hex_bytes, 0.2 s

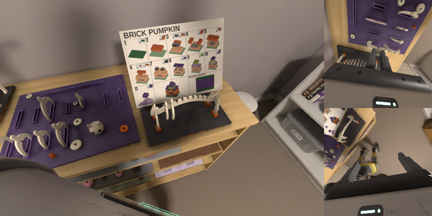R 319 -47 119, 0 100 0, 96 0 -29, 110. L -521 277 305, -1 100 1, 32 1 -95, 13. Base. Head 17 53. Camera 506, 0 80 60, 100 0 0

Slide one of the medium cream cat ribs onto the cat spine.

800800800800800800000A198F1795800800800FFF800800800800800
